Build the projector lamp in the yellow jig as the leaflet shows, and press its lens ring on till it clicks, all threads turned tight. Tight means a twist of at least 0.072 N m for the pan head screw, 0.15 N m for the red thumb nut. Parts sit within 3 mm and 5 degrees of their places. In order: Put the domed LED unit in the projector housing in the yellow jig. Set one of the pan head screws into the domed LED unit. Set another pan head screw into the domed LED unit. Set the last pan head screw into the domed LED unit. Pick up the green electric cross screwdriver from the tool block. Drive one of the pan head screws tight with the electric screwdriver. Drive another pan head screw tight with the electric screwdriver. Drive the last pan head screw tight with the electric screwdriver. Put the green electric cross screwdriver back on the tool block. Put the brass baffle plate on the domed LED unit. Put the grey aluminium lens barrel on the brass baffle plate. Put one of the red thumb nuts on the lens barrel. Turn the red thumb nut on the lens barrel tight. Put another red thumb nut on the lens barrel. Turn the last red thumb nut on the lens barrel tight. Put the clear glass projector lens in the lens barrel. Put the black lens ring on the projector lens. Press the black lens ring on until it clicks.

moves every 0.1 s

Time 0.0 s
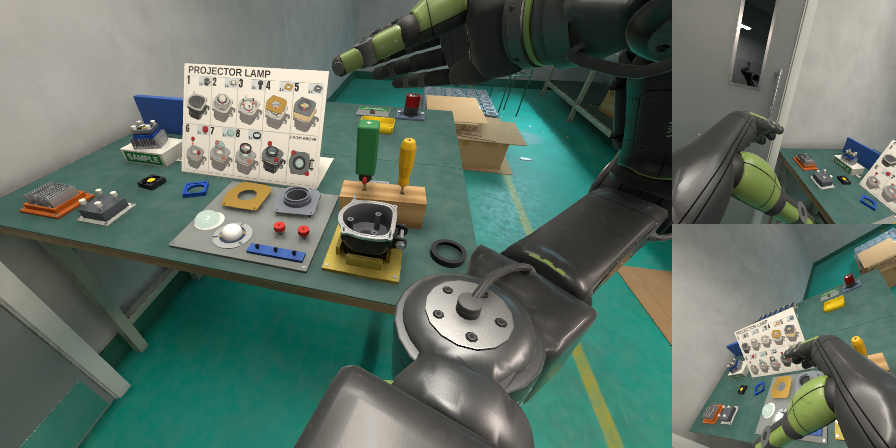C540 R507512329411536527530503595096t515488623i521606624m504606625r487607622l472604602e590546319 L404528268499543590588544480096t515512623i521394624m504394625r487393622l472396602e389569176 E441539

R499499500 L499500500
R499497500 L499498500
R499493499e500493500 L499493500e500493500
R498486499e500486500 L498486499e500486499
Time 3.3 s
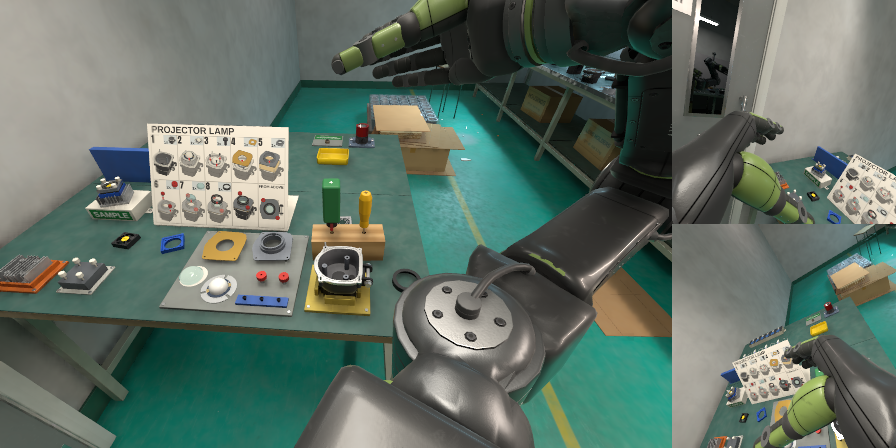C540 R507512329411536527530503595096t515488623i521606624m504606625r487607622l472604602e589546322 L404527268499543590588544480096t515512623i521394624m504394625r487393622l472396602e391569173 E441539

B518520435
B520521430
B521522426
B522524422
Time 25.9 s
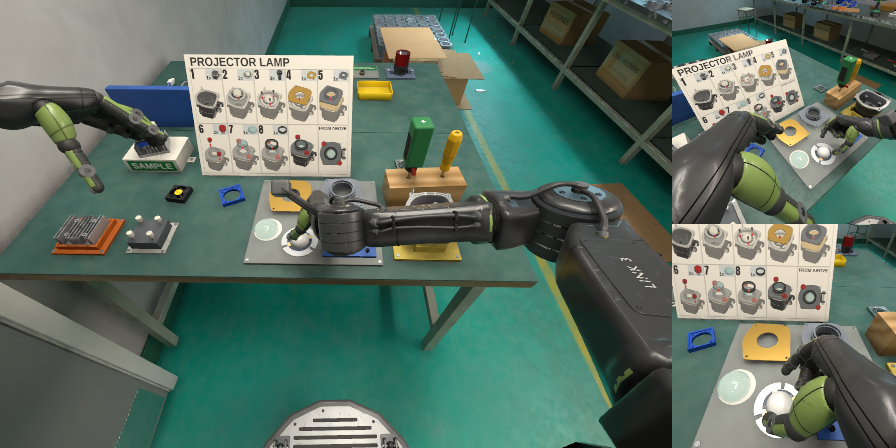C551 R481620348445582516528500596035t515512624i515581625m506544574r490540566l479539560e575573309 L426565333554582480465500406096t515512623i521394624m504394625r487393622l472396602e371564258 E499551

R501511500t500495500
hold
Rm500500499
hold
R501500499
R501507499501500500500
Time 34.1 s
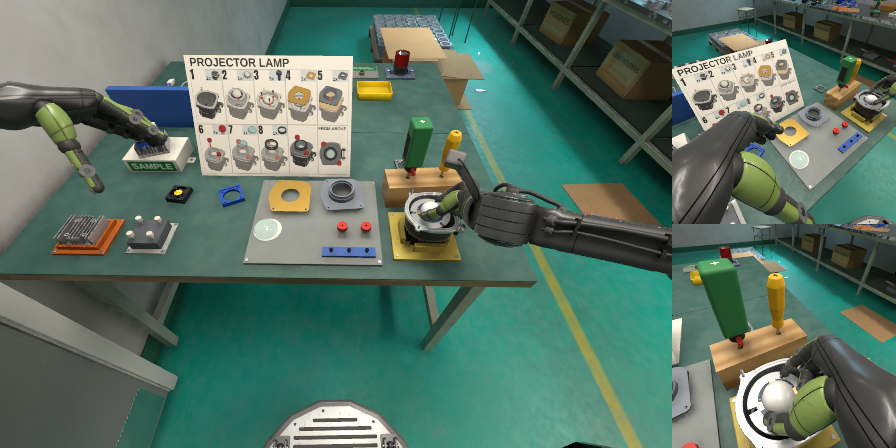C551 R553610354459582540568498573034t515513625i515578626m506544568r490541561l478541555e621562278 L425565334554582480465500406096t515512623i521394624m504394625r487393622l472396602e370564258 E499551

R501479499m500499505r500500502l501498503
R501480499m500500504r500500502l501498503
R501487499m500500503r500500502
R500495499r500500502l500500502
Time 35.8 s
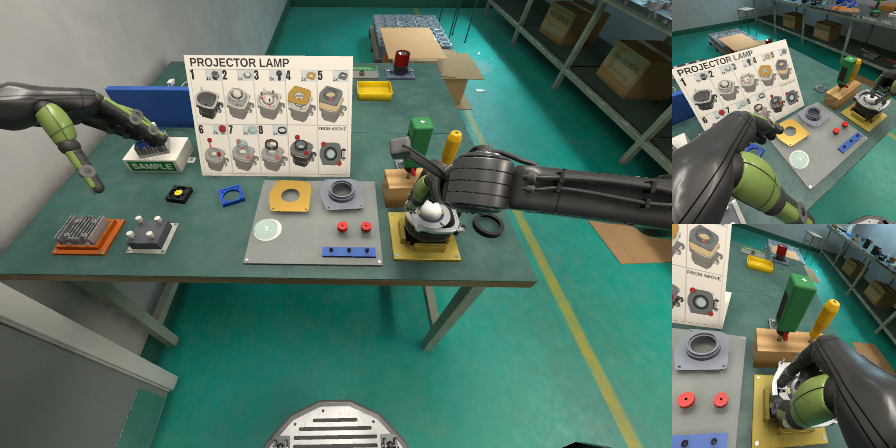C551 R536602347475595517538493592005t515532624i515561625m506543574r490540566l479539559e611555291 L425566334554582480465500406096t515512623i521394624m504394625r487393622l472396602e371564258 E499551

R476506492495487489500t500499500i500502500e477493521
R476512492495486489500e476496520
R476522492496486489500e476501519
R477532491496487489500
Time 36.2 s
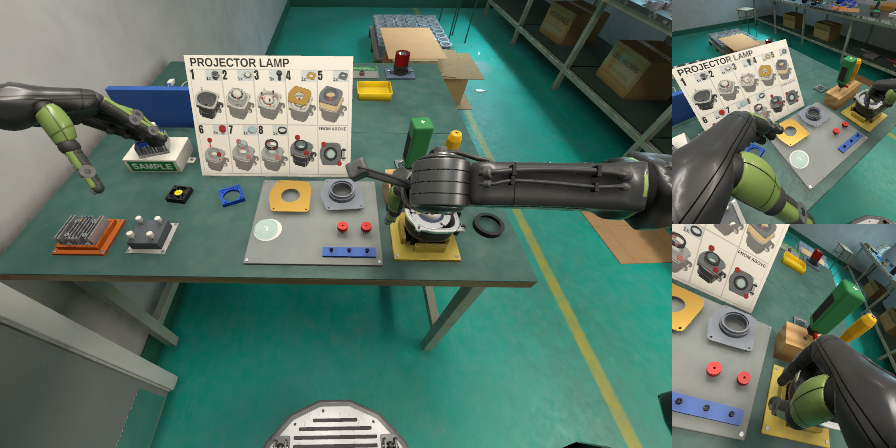C551 R526608344489599506518496598006t515531624i516562625m506544574r490540566l479539559e602553299 L425566333554582480465500406096t515512623i521394624m504394625r487393622l472396602e371564258 E499551

R479535492496488491500
R483535493497490492500
R490529495498494495500
R496520497
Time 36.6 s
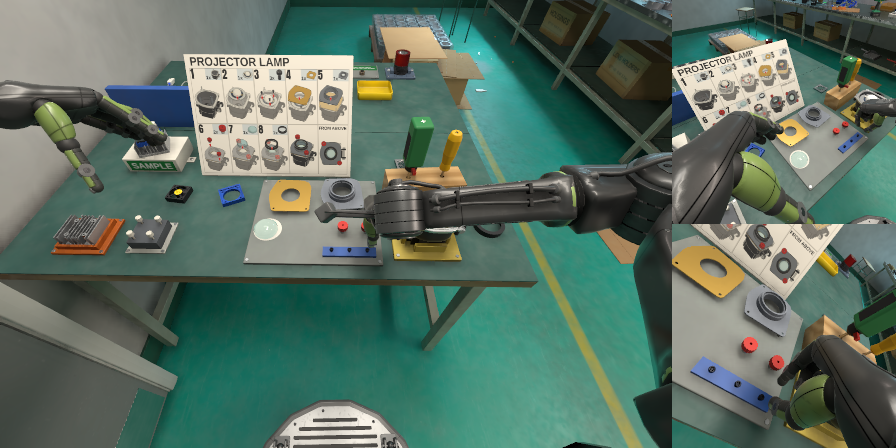C551 R519623341501600501503499600007t515531624i516562625m506544574r490540566l479539559e593559304 L426565333554582480465500406096t515512623i521394624m504394625r487393622l472396602e371564258 E499551

R499509498
R501502499
R501499499500500500500
R501499499
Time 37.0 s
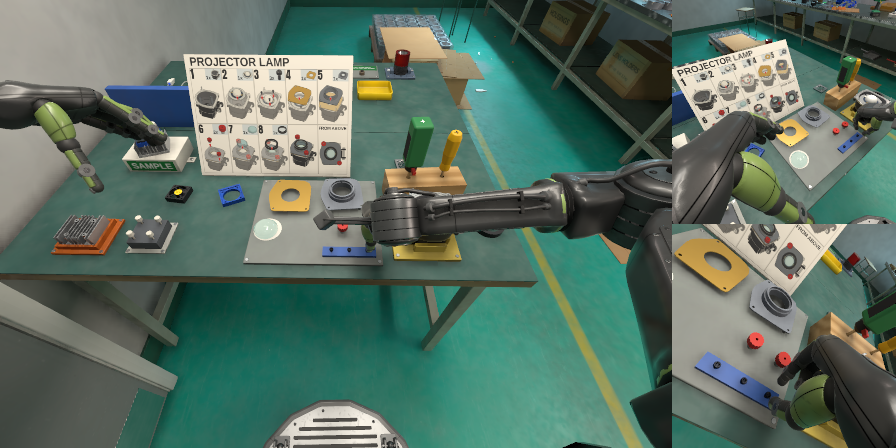C551 R518625341501600500503500600007t515531624i516562625m506544574r490540566l479539559e592561305 L426565333554582480465500406096t515512623i521394624m504394625r487393622l472396602e371564258 E499551

R501500499
R501505499500499501500
R501511499501499501500e500505499
R501511499e499504500
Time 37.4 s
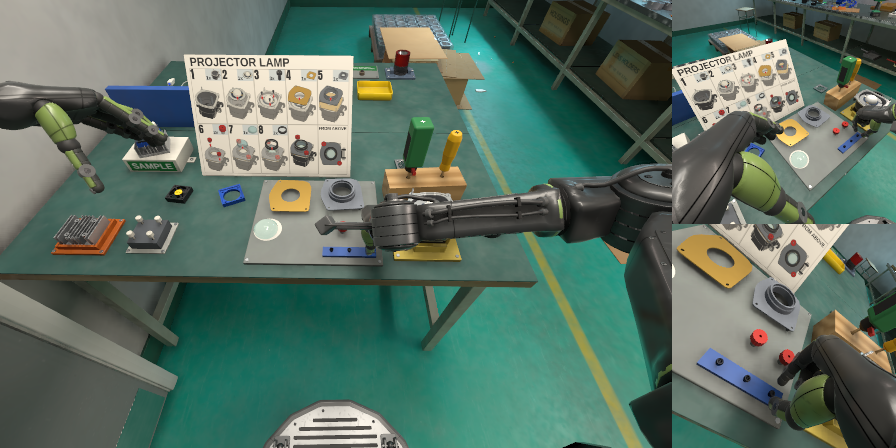C551 R519629341500600501502499600007t515531624i516562625m506544574r490540566l479539559e592562304 L426566333554582480465500406096t515512623i521394624m504394625r487393622l472396602e371564258 E499551

R500509499
R500507499500500501500
R501505499
hold
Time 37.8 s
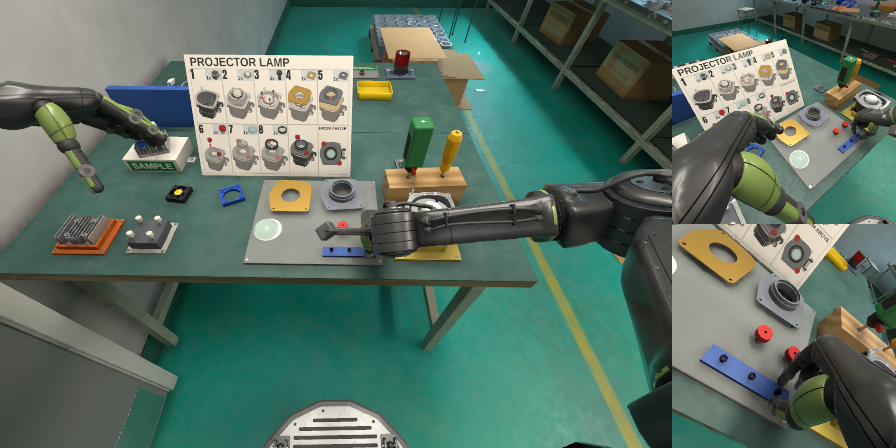C551 R518632341500600501502499600007t515531624i516562625m506544574r490540566l479539559e592564304 L426565333554582480465500406096t515512623i521394624m504394625r487393622l472396602e371564258 E499551

hold
hold
Rt500505500i500495500
hold
Rt500505500i501495500
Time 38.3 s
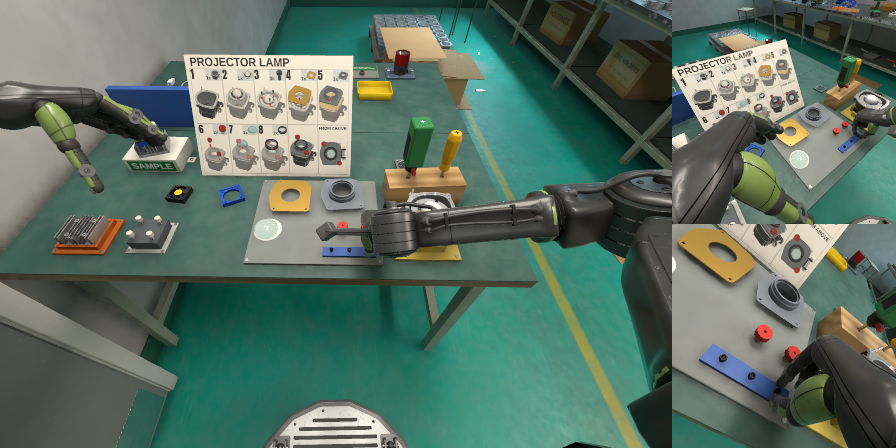C551 R518632341500600501502499600001t515535624i516558626m506543574r490540566l479539559e592564304 L426565333554582480465500406096t515512623i521394624m504394625r487393622l472396602e371564258 E499551

Rt500501500r500500499
Rt500501500m500500499
R501500499t500502499i500498499r500500498l500501499
hold
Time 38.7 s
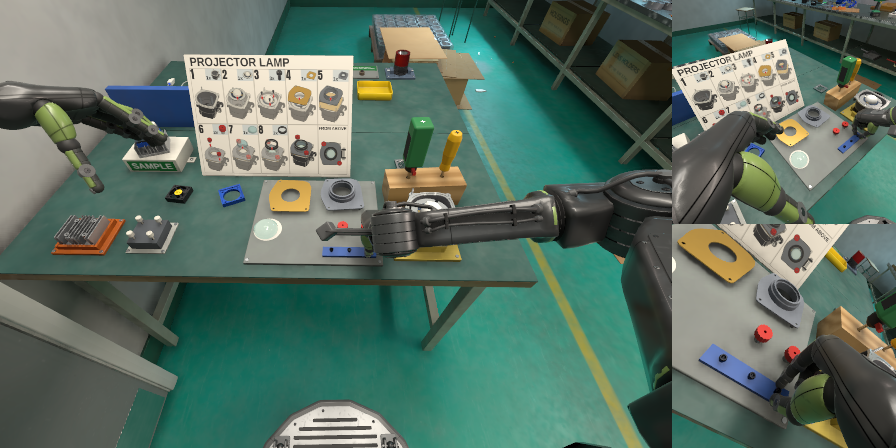C551 R518632341500600501502499600000t515536624i516557625m506544573r490540565l478539559e592564304 L426565333554582480465500406096t515512623i521394624m504394625r487393622l472396602e371564258 E499551

Rm500500499
hold
hold
hold
R501491499
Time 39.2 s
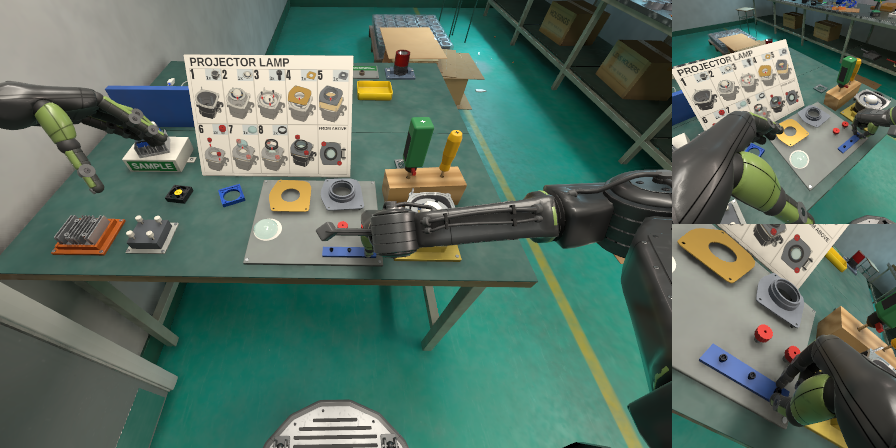C551 R518632341500600501502499600000t515536624i516558625m506544573r490540564l478540558e592564304 L426565333554582480465500406096t515512623i521394624m504394625r487393622l472396602e371564258 E499551

R503482500500499500500
R509471504500495500500
R516464508500490500500e522474490
R522458511500487500500e527469485
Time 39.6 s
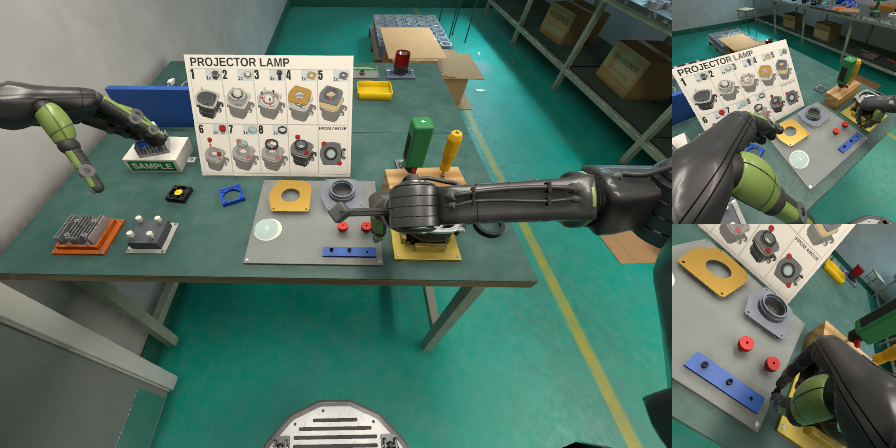C551 R523619344500600501492499600000t515536624i516557625m506544573r490540564l478540558e597557302 L426565333554582480465500406096t515512623i521394624m504394625r487393622l472396602e371564258 E499551

R526457512500484500500
R532462515499480500500
R537471519499477499500
R539483520499475499500
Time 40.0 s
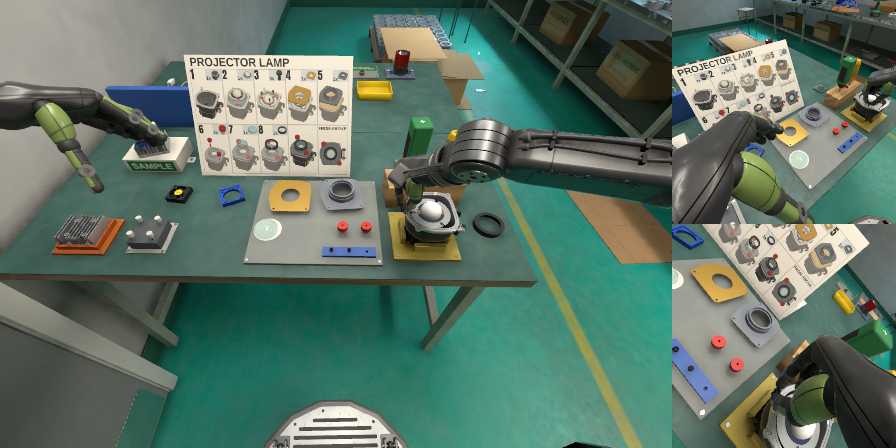C551 R537604351500600500463500593000t515536624i516557625m506544573r490540564l478540558e611547291 L426565334554582480465500406096t515512623i521394624m504394625r487393622l472396602e370564258 E499551

R540493520499475500500
R539498519500475500500
R537501518500476500500
R529508514500481500500
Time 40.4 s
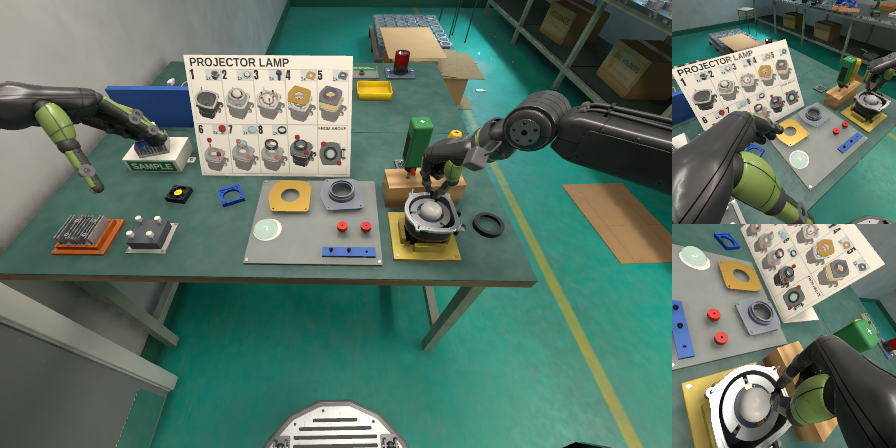C551 R553604359500600500434500575000t515536624i516557625m506544573r490540564l478540558e617548284 L425565334554582480465500406096t515512623i521394624m504394625r487393622l472396602e370564258 E499551

R520515509501487500500
R510517503501493500500
R503514500e499503502
R500507498
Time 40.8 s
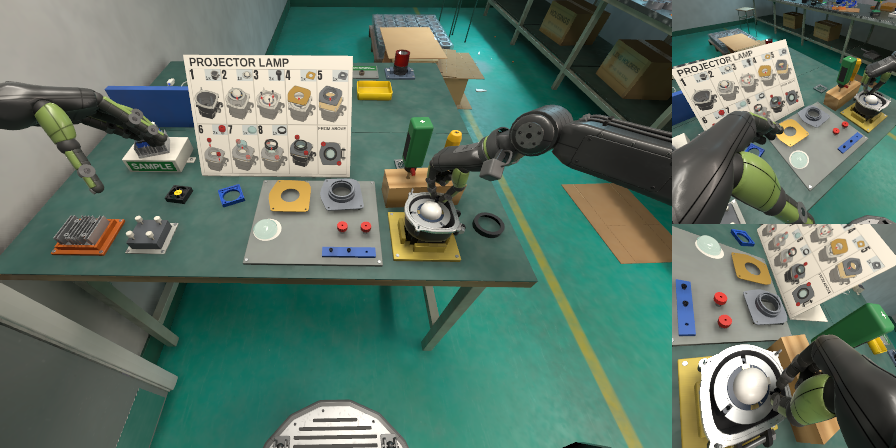C551 R556611361500600501427500569000t515536624i516557625m506544573r490540564l478540558e617551284 L425565333554582480465500406096t515512623i521394624m504394625r487393622l472396602e370564258 E499551

hold
R500500499
hold
hold
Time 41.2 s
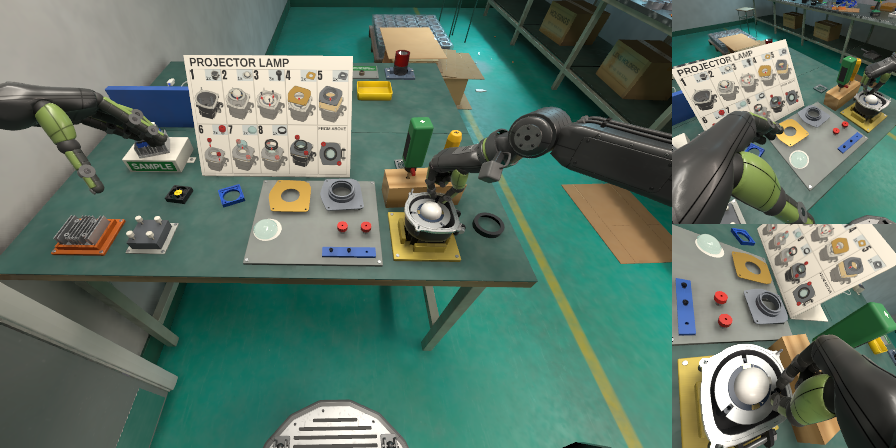C551 R556611361500600501428500569000t515536624i516557625m506544573r490540564l478540558e617551284 L425566333554582480465500406096t515512623i521394624m504394625r487393622l472396602e370564258 E499551

R500499499500500502500
R501499500500500504500
R502499500500500504500
R502500500500500504500
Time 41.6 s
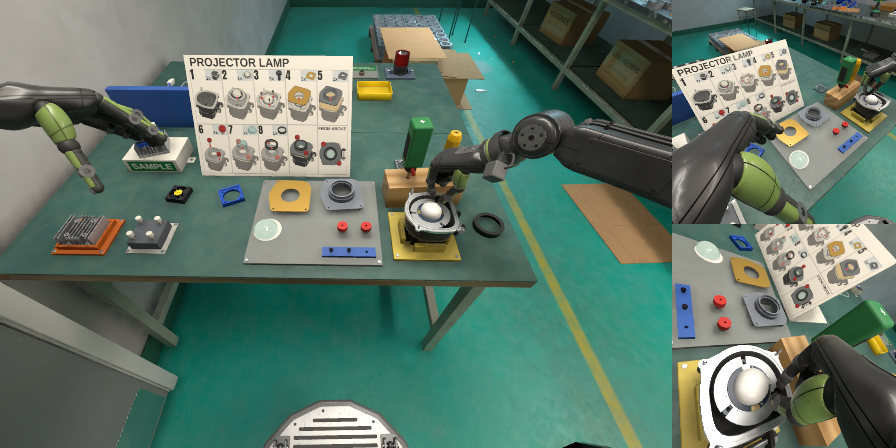C551 R556611361496600501428496569000t515536624i516557625m506544573r490540564l478540558e617552284 L425565333554582480465500406096t515512623i521394624m504394625r487393622l472396602e370564258 E499551

R501501500
R501502500501500502500
hold
hold
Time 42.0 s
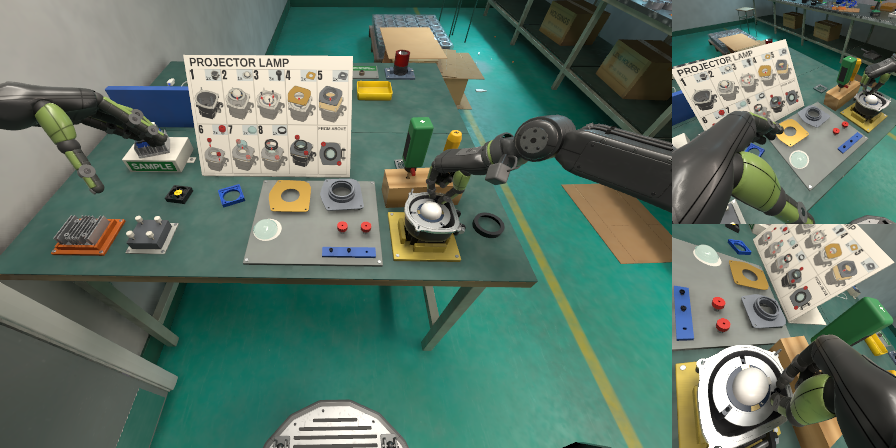C551 R557612362493600501428494569000t515536624i516557625m506544573r490540564l478540558e618554283 L425565333554582480465500406096t515512623i521394624m504394625r487393622l472396602e370564258 E499551

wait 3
R501499498
R501500498
hold
R500500499
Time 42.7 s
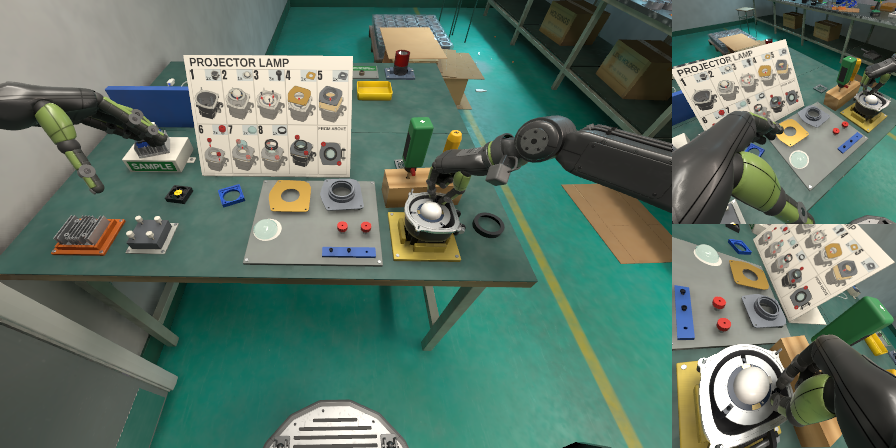C551 R557612362493600502428494569000t515536624i516557625m506544573r490540564l478540558e618554283 L425565333554582480465500406096t515512623i521394624m504394625r487393622l472396602e370564258 E499551

R500500499
hold
hold
hold
